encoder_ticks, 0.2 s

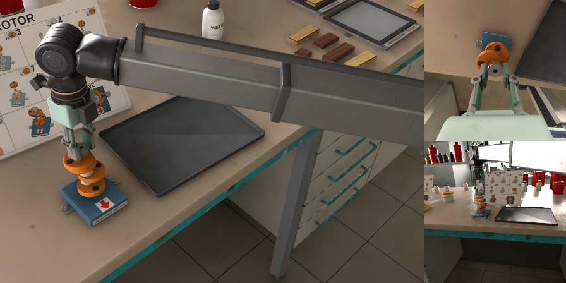R joints 49 97 250 250 0 -97 -152, 668 -724 1052, 0 0 -100, -98 -22 0, 29. Torso joints 669. Base. Camera 994 -50 1746, -53 -50 -69, -72 70 4
2611,3154,250,250,2048,940,320,29,669,0,0,2048

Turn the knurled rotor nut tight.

2611,3153,250,250,2049,941,630,20,669,0,0,2048
